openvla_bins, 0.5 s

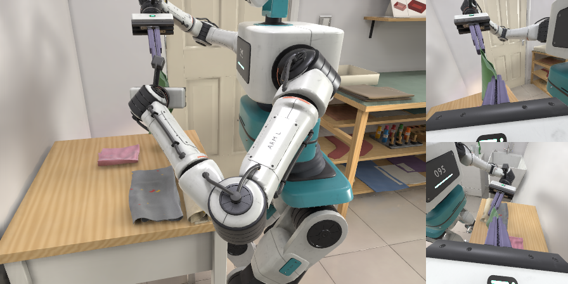R -167 -246 927, 17 89 -42, -98 9 -20, 2. L -129 -144 893, 2 -25 97, 100 1 -2, 3. Base. Camera 1270, 0 -91 -41

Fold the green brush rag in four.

128 128 128 128 128 128 0 128 128 128 128 128 128 11 128 128 128
